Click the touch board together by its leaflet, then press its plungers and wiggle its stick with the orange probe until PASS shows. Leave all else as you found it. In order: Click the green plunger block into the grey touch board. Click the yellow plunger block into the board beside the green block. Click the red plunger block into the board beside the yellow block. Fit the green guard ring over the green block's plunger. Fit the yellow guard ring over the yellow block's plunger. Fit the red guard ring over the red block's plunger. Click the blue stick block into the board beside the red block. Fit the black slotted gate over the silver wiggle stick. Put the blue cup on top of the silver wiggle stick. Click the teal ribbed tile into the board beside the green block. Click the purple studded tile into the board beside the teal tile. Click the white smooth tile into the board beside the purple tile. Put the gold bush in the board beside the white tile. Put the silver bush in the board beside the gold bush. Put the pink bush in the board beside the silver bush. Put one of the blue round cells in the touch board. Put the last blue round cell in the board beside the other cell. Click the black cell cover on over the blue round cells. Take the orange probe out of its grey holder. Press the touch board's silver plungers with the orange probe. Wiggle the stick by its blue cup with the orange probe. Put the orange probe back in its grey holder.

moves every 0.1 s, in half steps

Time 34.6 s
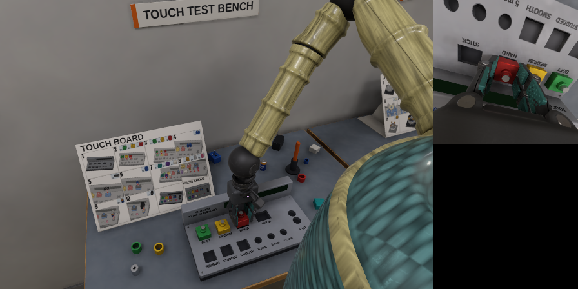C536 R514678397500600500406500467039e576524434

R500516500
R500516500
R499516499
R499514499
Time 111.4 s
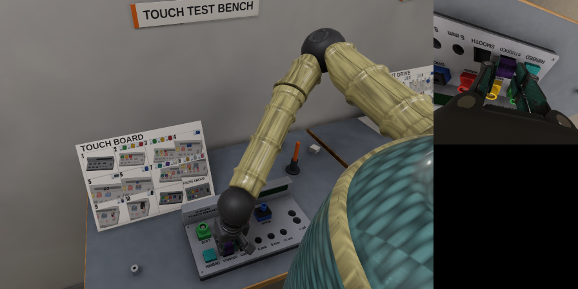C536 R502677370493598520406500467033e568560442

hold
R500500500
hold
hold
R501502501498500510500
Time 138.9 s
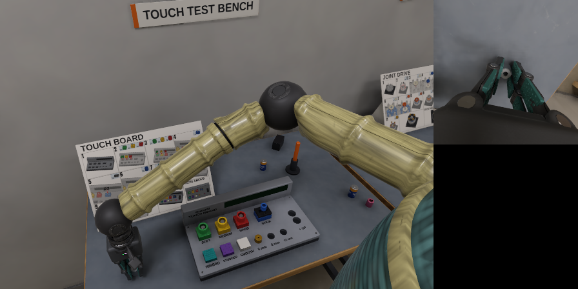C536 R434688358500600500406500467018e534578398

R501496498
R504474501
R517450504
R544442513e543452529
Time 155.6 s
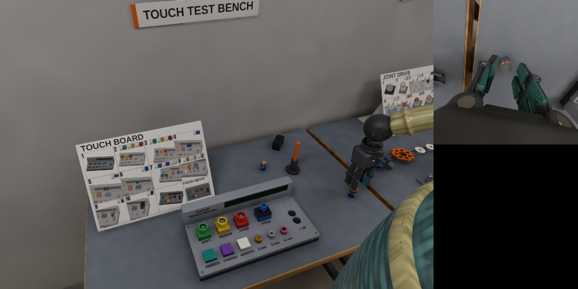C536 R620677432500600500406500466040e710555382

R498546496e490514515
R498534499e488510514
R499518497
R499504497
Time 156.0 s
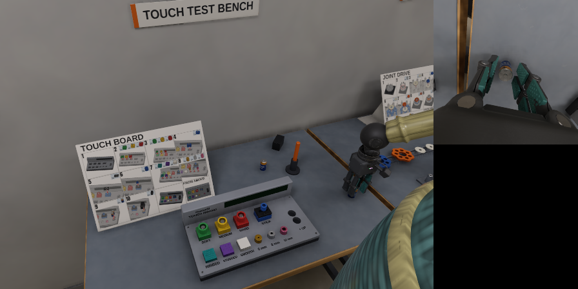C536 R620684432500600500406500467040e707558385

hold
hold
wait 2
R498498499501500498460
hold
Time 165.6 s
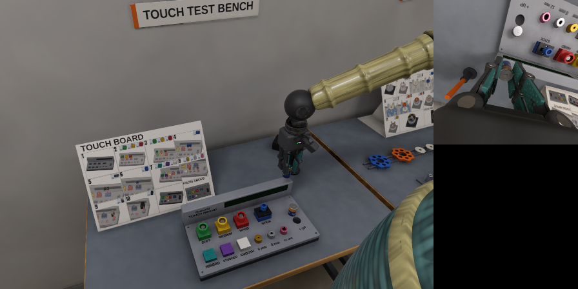C536 R554651422500600501406500467022e659536410

R523522398e516500494
R523542409e503512502
R520560424e493524510
R513572446e486536517
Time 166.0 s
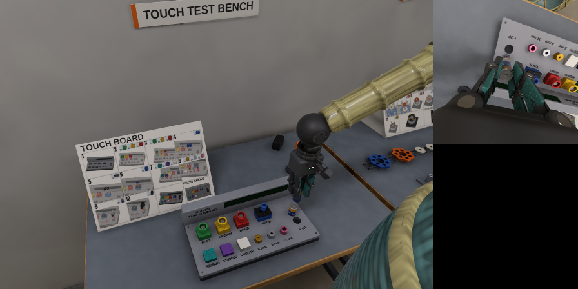C536 R559659403500600500406500467022e661538410

R506574466500500500500e481542521
R503562481e483538518
R503546492
R501524498
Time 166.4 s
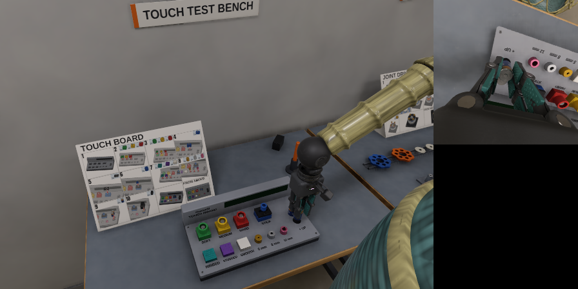C536 R560673398500600500406500467022e657546414

hold
R498500499
hold
R500500500
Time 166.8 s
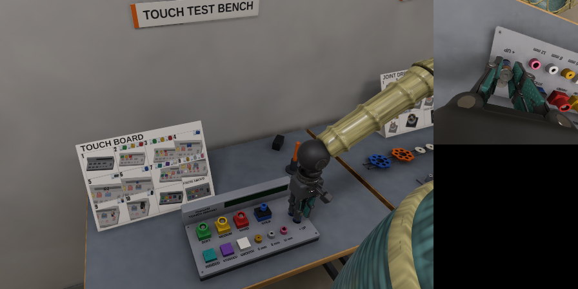C536 R560674398500600500406500467022e657547414

hold
hold
hold
R500502500
R500506500
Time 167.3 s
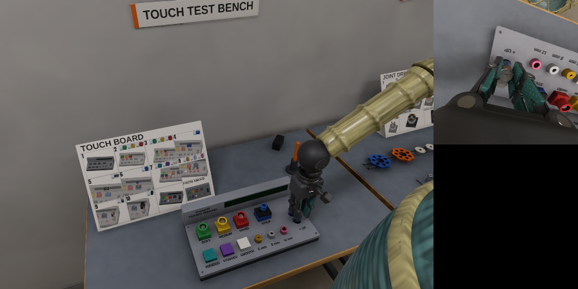C536 R561674398500600500406500467022e657547414

R500512500
R500516500
R500518500
R498516499
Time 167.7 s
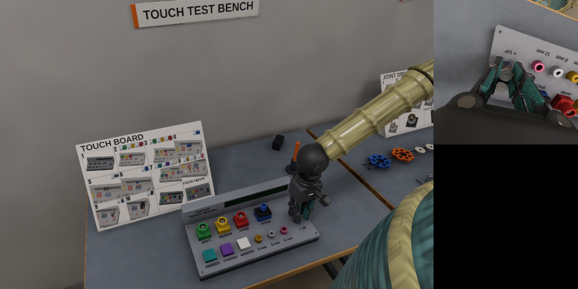C536 R561678398500600500406500467022e656548415

R498510499
hold
hold
R500502500500500500527
hold
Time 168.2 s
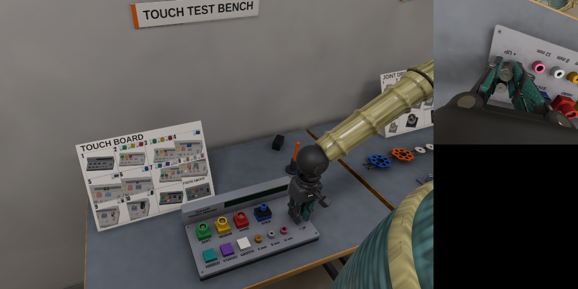C536 R561679398500600500406500467024e655549416

hold
hold
hold
hold
R499484502e508494496
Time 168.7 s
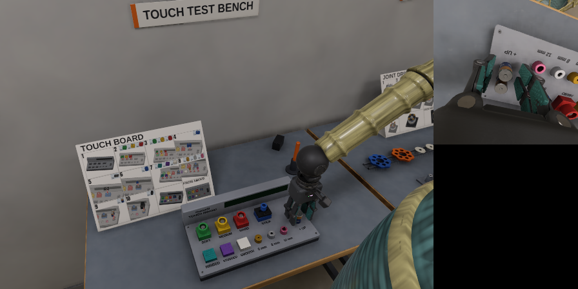C536 R561679398500600500406500467049e655549416

R499456502e518476488
R495432511500504500500e521460483
R488422528500508500500e518456481
R483428554500512500500e511462483
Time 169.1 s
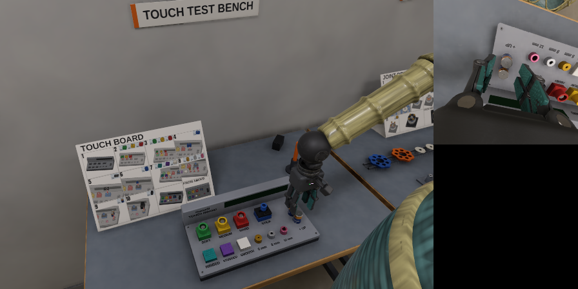C536 R559666401500600500405500470050e659542412

R480446576498516499500e501476491
R479464592498520499500e491486499
R480480598500522500500e488498504
R483490600500522500500e487508508
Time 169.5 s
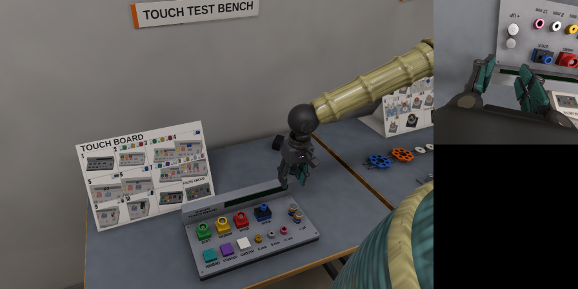C536 R555657420500600500401500483050e658539412

R488496600500522500500e483512510
R491500603502524501500e481514511
R494506602503524499500e481514511
R497508601503524499500e477518513
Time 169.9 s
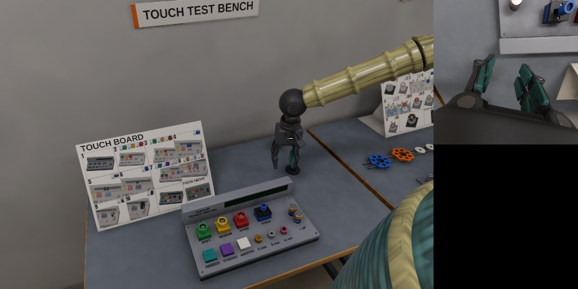C536 R553657440500600499400500499050e654542414

R499510601502526501500e477522513
R503514599502526501500e477522513
R508516599501524498500e477524513
R509516600501524498500e473530515
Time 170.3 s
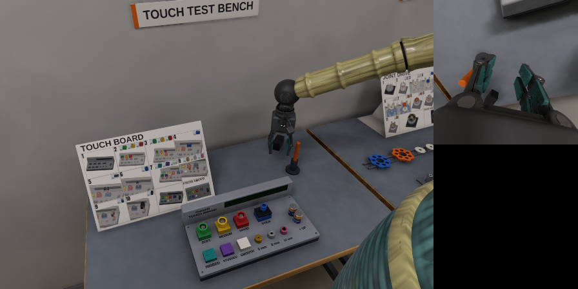C536 R554660464500600499402500520050e649547417

R512520600502524501500e473532515
R515522599502522501500e471532514
R519522597503522499500e471536514
R520526596503520499500e468542515
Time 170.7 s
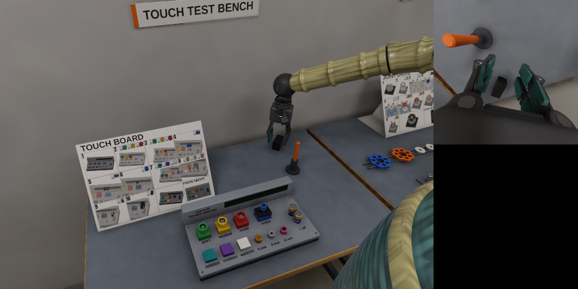C536 R557664486500600499407501536050e643555420

R523528595503518499500e467544514
R527530586503516499500e468542512
R524530572503510499500e472542510
R519530554503506499500
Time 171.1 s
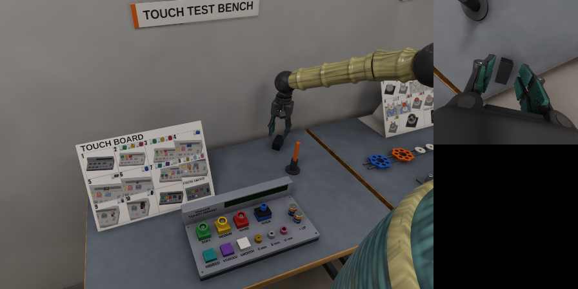C536 R562671505500600499411501546050e635564423

R514530533
R506524516
R502512504
R500504500
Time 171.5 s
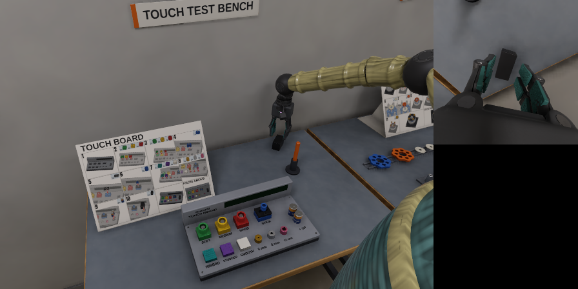C536 R564675510500600500412500547050e632569424

hold
hold
hold
R501520498
R503542499500498500500
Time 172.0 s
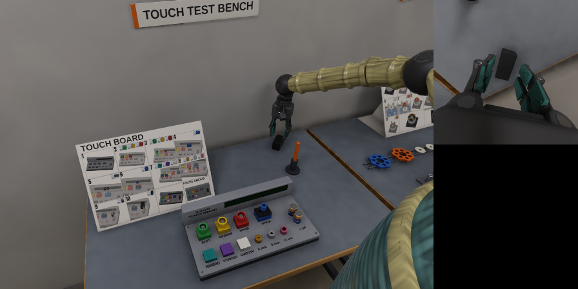C536 R564677510500600500412500547050e632570424

R503546499
R500534500
R498518499
hold
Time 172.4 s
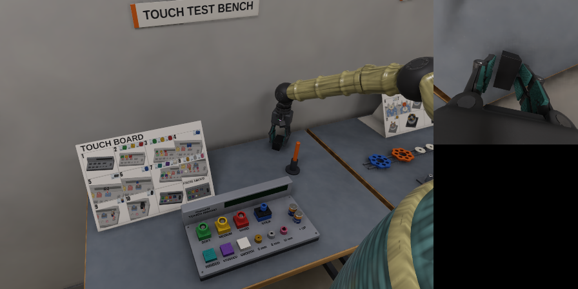C536 R565685510500600500412500547050e630574425

hold
hold
R501500498500500500460
R501500498500500500460
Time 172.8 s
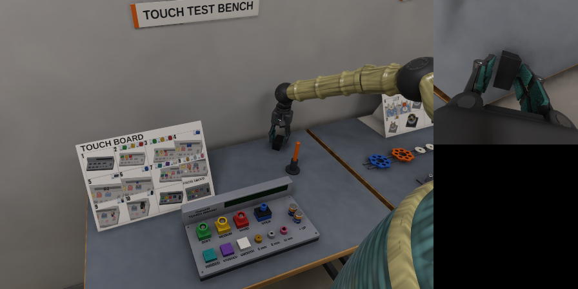C536 R565685510500600500412500547049e630574425

R498498499500500500460
R498498499500500500464e506506499
R498496499
R496476492
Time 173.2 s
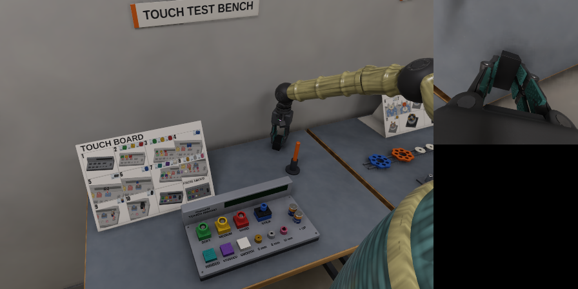C536 R565685510500600500412500547034e631575424

R491452482500498500500
R481440456500494500500
R473444429500488500500e536444490
R471452415500484500500e541446486
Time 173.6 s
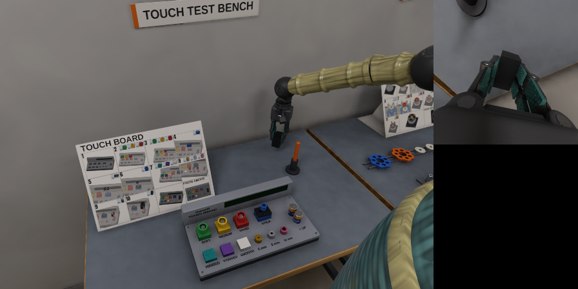C536 R561674501500600501409500542034e637564423

R472456409498480499500e536450486
R476460407498478499500e531454487
R477462405497478501500e532456485
R481464403497478501500e529460486
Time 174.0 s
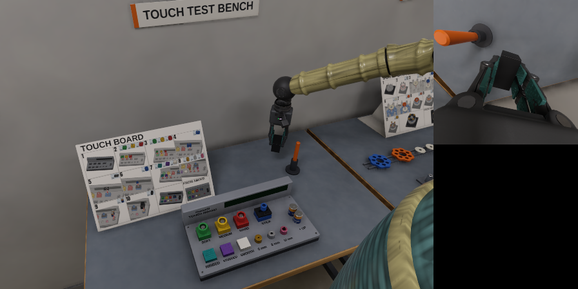C536 R556665481500600501404499528034e644553420

R484464402498476499500e527462485
R487466402498476499500e527466485
R489468401497476501500e528466483
R492472401497474501500e526470484
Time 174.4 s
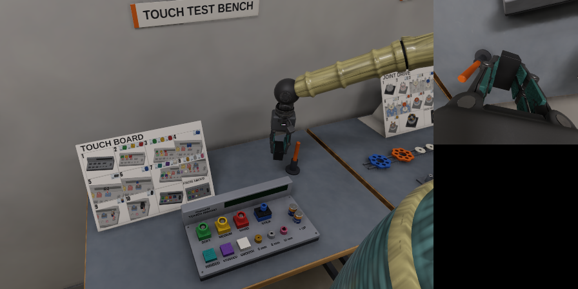C536 R553658460500600501401500511034e651545416

R495474400498474499500e524474485
R499474398498474499500e524476485
R502478397498476499500e526474484
R506482398498476499500e523480484
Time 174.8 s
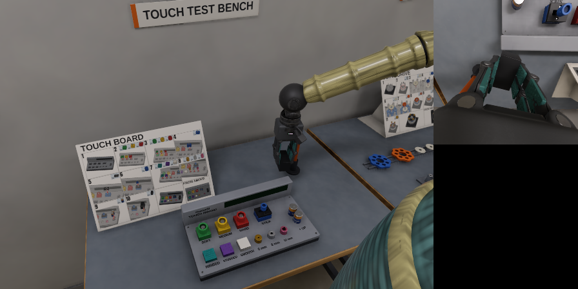C536 R553653438500600501400500492034e656539412

R509488397498476499500e522484486
R512494397498478499500e521486487
R515502399498480499500e518492491
R518516409497482501500e513500495
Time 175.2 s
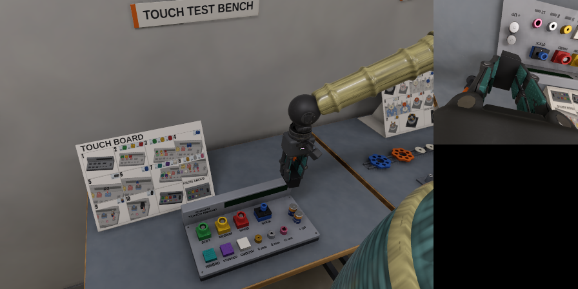C536 R556651416500600501403500475034e661535409

R519532419497484501500e507508500
R516546441498490499500e500520507
R511552462498494499500e492526512
R505548482e491528513
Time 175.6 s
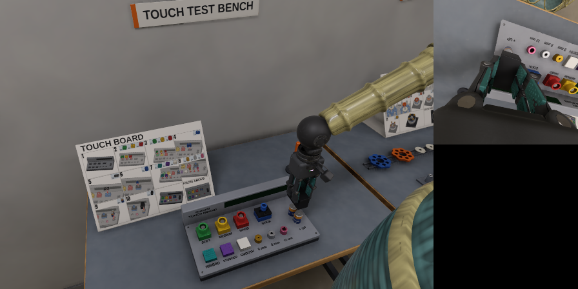C536 R559660402500600500406500467034e661539411

R502538494
R499522497
R498510499
R500502500
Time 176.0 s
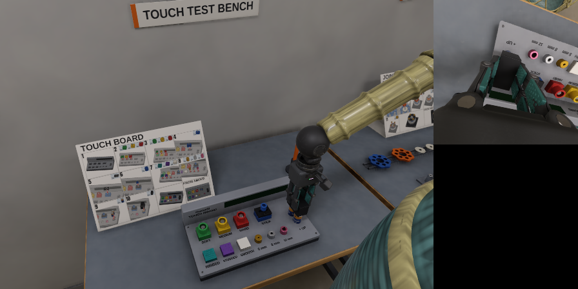C536 R559666401500600500406500467034e659542412

hold
hold
hold
R497504501
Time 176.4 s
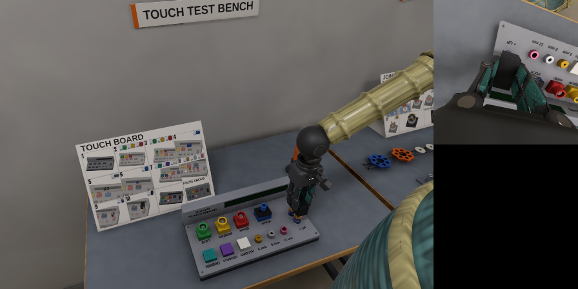C536 R560666402500600500406500467034e659542412

R497508501500498500500
R499512502
R500516500
R500524500
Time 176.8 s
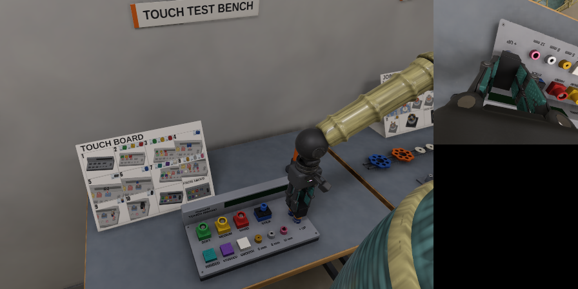C536 R559668402500600499406500466034e658543413

R498530499
R498534499e489524509
R498534499e492526509
R500526500502500501500e491520506
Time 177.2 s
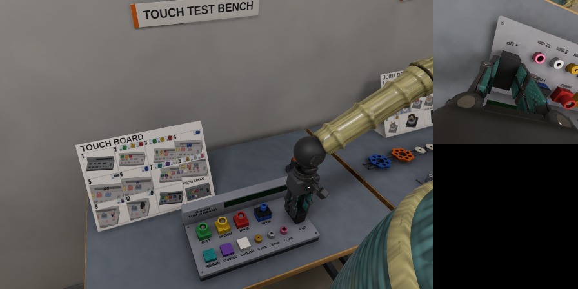C536 R559675402500600499406500466034e656548415

R500518500e495512504
Re496506502
R498508499
hold
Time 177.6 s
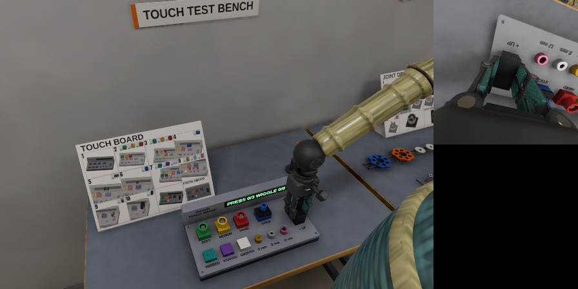C536 R559677402500600500406500466034e655549416

hold
R500502500
R500496500500500500500
hold
hold
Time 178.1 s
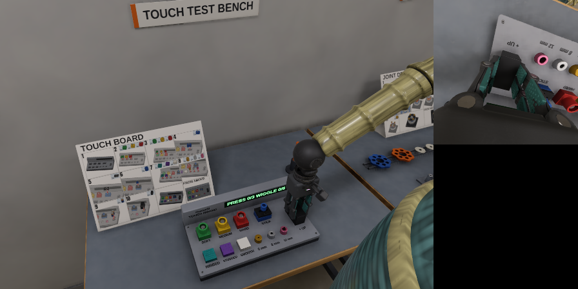C536 R559677402500600500406500466034e655548415

R498496499500500500511
hold
hold
hold
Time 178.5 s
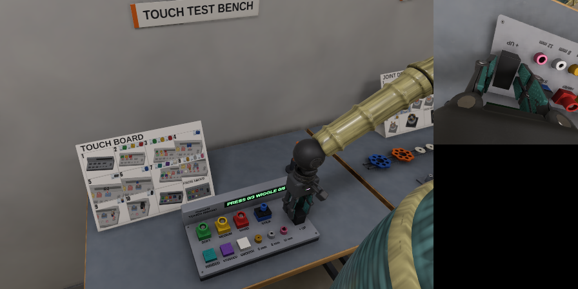C536 R559676402500600500406500466045e655548415

R500496500
R501474503
R503452509e524474485
R508442534e533472479
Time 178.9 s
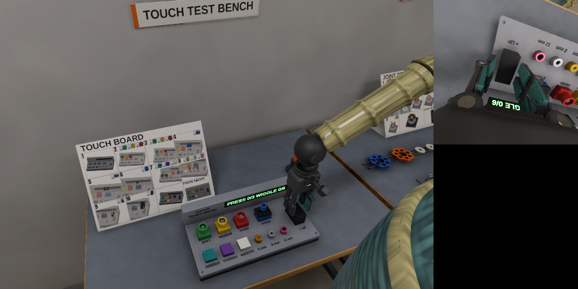C536 R560671403500600500406500466045e658545414

R512442561e536474479
R516448581e533476479
R518456587e531484482
R519460590e524490485
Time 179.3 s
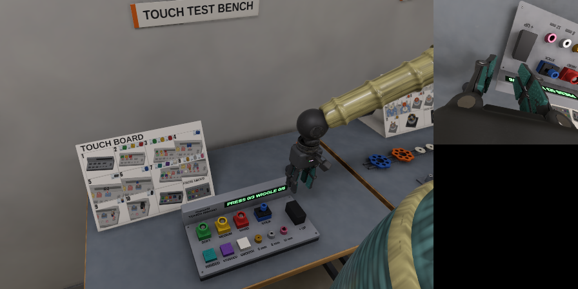C536 R563660419500600500406500466045e665540409

R518462592e519494489
R518466592e514500493
R518466592e511498495
R518468592e507500497
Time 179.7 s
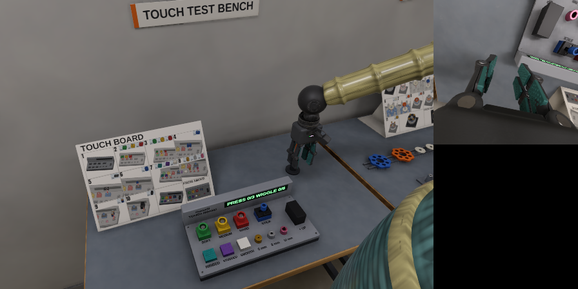C536 R567652439500600500406500466045e669540407

R518472592e500502500
R518476592500502500500e496502502
R518480587e494506506
R515488575e490508508
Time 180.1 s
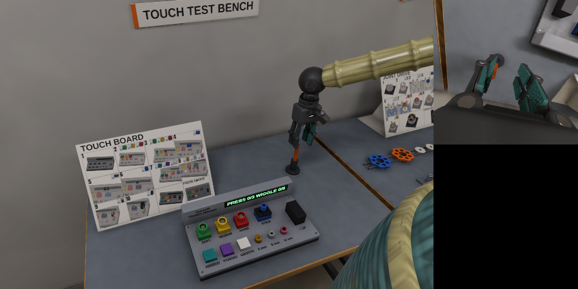C536 R571647459500600499406500467045e668541408

R511500558e490510508
R506510538
R503516521
R502512508
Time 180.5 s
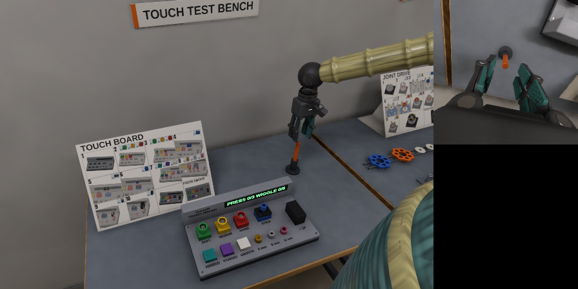C536 R573648468500600499406500467045e666543410

R500506500
hold
hold
R500500500
hold
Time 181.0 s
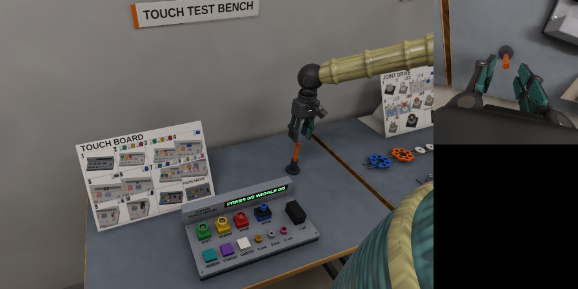C536 R573649469500600500406500467045e666543410

hold
hold
R499524497500500500489
R498550496
R498566499e491532513
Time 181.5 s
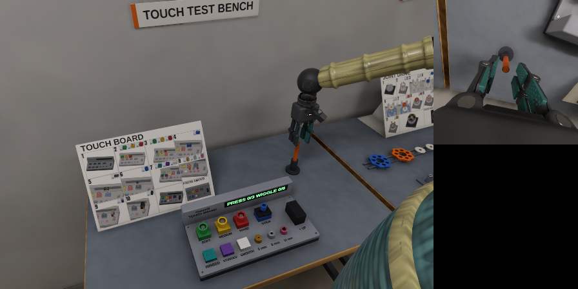C536 R573655468500600500406500467034e665545411

R497564501e491534513
R498556499e491528510
R498540499e493518507
R498518499
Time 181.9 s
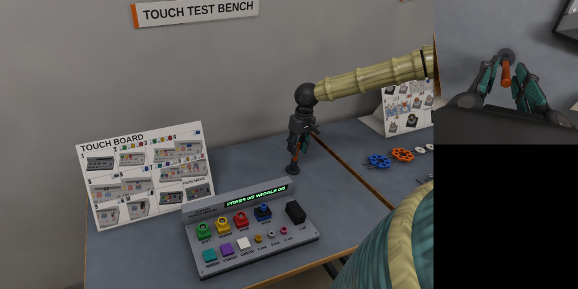C536 R573667468500600500406500467034e663551413

hold
R499500497
hold
hold
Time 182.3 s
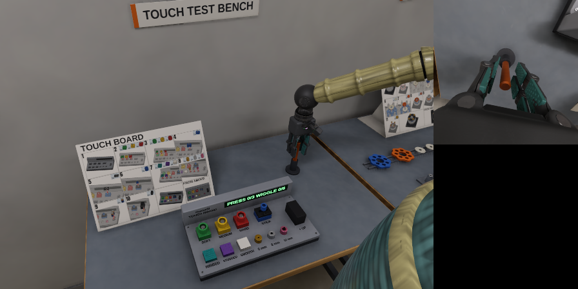C536 R573667468500600500406500467034e663552414

hold
R500498500500500500466
hold
hold
R498500499
